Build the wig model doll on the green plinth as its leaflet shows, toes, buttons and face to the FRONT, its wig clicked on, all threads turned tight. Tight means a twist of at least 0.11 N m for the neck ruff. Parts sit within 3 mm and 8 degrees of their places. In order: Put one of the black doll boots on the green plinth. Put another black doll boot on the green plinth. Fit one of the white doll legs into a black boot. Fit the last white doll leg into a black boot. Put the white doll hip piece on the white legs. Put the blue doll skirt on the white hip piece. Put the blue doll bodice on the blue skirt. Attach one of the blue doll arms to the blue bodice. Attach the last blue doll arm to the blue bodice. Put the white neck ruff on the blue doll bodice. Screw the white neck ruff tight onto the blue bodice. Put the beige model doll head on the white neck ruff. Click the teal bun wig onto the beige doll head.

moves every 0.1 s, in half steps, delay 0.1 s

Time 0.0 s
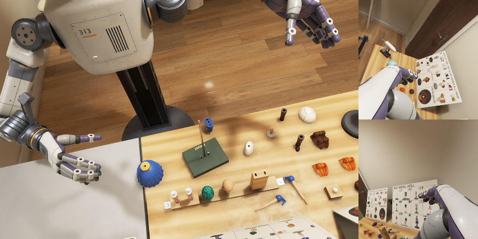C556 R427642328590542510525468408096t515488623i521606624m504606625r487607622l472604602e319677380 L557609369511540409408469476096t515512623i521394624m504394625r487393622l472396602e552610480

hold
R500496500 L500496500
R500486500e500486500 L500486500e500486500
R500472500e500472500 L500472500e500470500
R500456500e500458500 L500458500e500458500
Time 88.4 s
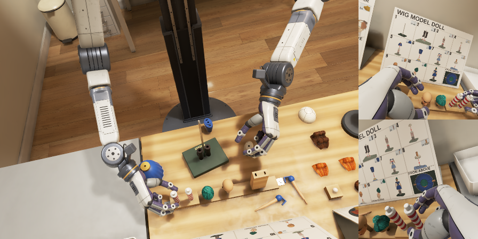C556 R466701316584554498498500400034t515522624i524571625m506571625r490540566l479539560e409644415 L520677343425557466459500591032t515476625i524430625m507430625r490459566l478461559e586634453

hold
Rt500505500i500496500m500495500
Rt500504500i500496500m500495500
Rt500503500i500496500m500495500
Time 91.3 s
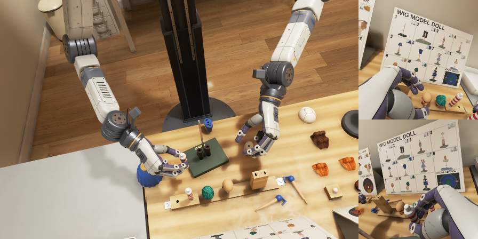C556 R477681341581556514517500401013t515532624i523560625m506559626r490542556l478541551e393642431 L520677343425557466459500591032t515476625i524430625m507430625r490459566l478461559e586634453

R544494554502490500500t500507498r500500501
R541506533502494500500
R531512519
R517510507
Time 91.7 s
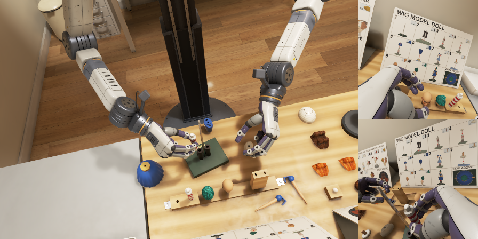C556 R485680351580557519523501403013t515531624i524560625m506559626r490542557l478541552e395643434 L520677343425557466459501591032t515476625i524430625m507430625r490459566l478461559e586634453

hold
hold
hold
R500502500500500502500
R498506498499500504500
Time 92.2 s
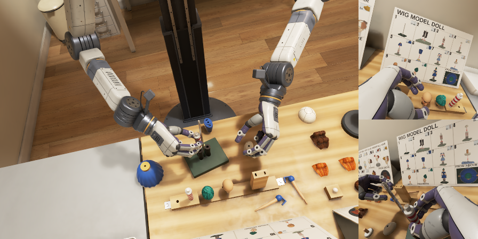C556 R486681352580556519523501403013t515531624i524560625m506559626r490542557l478541552e396643434 L520677343425557466459501591032t515476625i524430625m507430625r490459566l478461559e586634453

R498510498499500504500
R498512498
R500514500
R500512500
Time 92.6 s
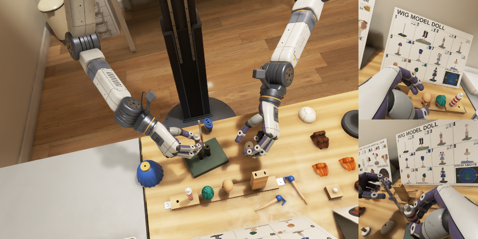C556 R486683351579558519523501403013t515531624i524560625m506559626r490542557l478541552e396643433 L520677343425557466459500591032t515476625i524430625m507430625r490459566l478461559e586634453

R500512500
R500512500
R500514500
R500514500
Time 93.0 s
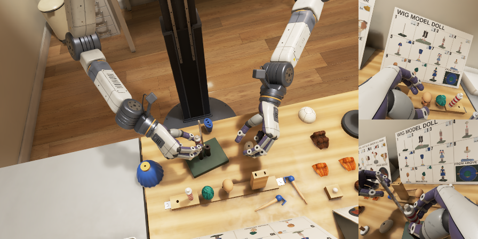C556 R486685352579558519523501403013t515531624i524560625m506559626r490542557l478541552e397643433 L520677343425557466459500591032t515476625i524430625m507430625r490459566l478461559e586634453

R500510500
R500506500
hold
hold
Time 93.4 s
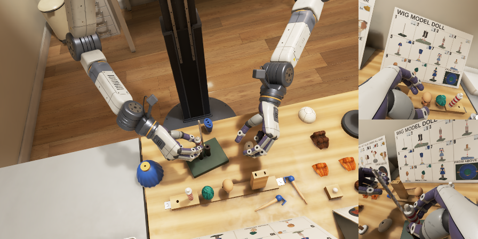C556 R486687352579558519523501403013t515531624i524560625m506559626r490542557l478541552e397643433 L520677343425557466459501591032t515476625i524430625m507430625r490459566l478461559e586634453

Rt500504499i500498499m500498499
Rt499500500i500499500m500499500
Rt500498500i500502500m500502500
Rt500496500i500504500m500505500
Rt500491500i500510500m500512500r500500502l500500501
Rt500494500m500510499l501498503
Rt500497500i500505500m500505499r500498506l500499503
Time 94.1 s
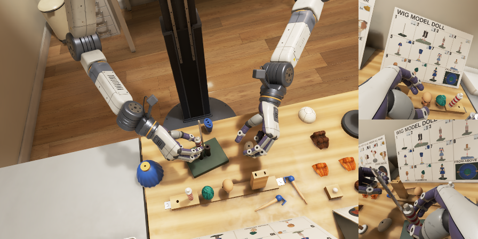C556 R486687352579558519523501403028t515524625i524567625m506568626r490542558l478541552e397643433 L520677343425557466459500591032t515476625i524430625m507430625r490459566l478461559e586634453

Rl501498503
R492494499r500500504l501498503
R481486495r500500502l501499503
R469478493r500500502
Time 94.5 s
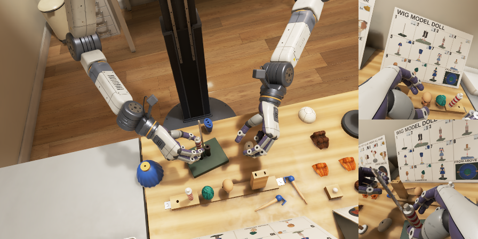C556 R485686351579558519523501403032t515523625i524570625m506570625r490541564l479538557e396643433 L520677343425557466459500591032t515476625i524430625m507430625r490459566l478461559e586634453

R463474492
R465474492r500500501l500500501
R473480494r500500501l500500501
R483486495l500500501
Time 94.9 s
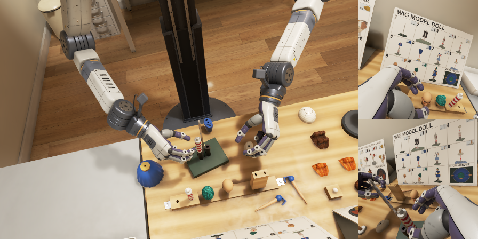C556 R478682350579558519523501403032t515523625i524570625m506570625r490540565l479539558e391641433 L520677343425557466459501591032t515476625i524430625m507430625r490459566l478461559e586634453

hold
hold
hold
R491504478500502500500t500499500i500502500m500501500
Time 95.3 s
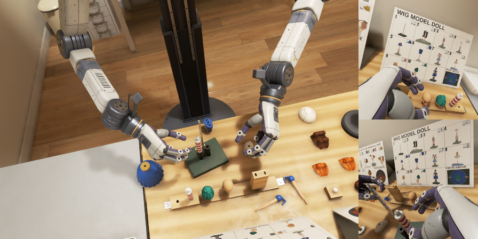C556 R477681349579558519523501403032t515523625i524570625m506570625r490540566l479539559e390640433 L520677343425557466459500591032t515476625i524430625m507430625r490459566l478461559e586634453

R483510455500502498500
R472516425501504496500
R466522409501506496500
R462524399499508496500
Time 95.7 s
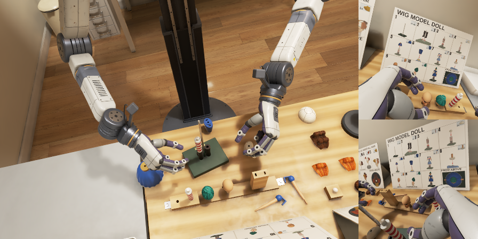C556 R472683337581556517521501402034t515522625i524572625m506571625r490540566l479539559e393641425 L520677343426557466459501591032t515476625i524430625m507430625r490459566l478461559e586634453

R463526401499508496500
R473532406501506496500
R485538419501506496500
R504538450
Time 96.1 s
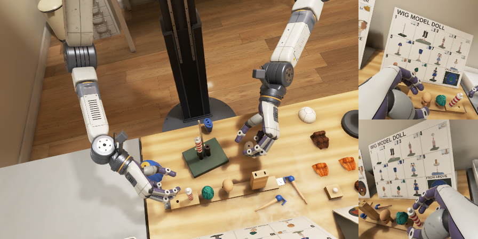C556 R467689319583554514517500401034t515522625i524572625m506571625r490540566l479539559e401641411 L520677343426557466459501591032t515476625i524430625m507430625r490459566l478461559e586634453

R517534481
R518522499
hold
hold
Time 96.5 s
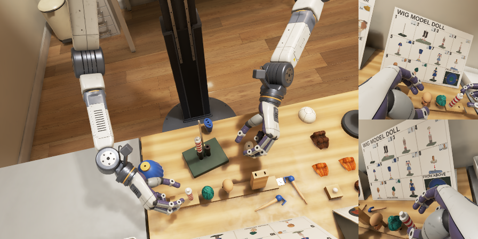C556 R470694317583553513516500401034t515522625i524572625m506571625r490540566l479539559e407641408 L520677343425557466459500591032t515476625i524430625m507430625r490459566l478461559e586634453

hold
hold
R510512502
R520522503
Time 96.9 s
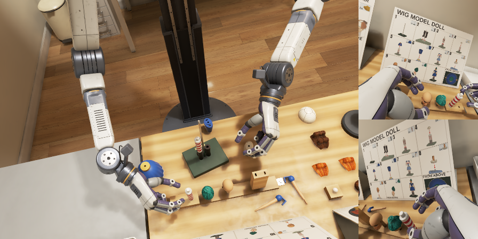C556 R470694317583554513516500401034t515522625i524572625m506571625r490540566l479539559e407641408 L520677343425557466459500591032t515476625i524430625m507430625r490459566l478461559e586634453

R528528504
R524526502
R522524503
R518520503
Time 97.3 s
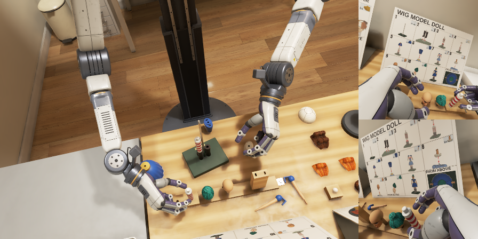C556 R475699317583554513516500401034t515522625i524572625m506571625r490540566l479539559e412642407 L520677343426557466459500591032t515476625i524430625m507430625r490459566l478461559e586634453

R512512502
hold
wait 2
Rt500506500i500495500m500495500
hold
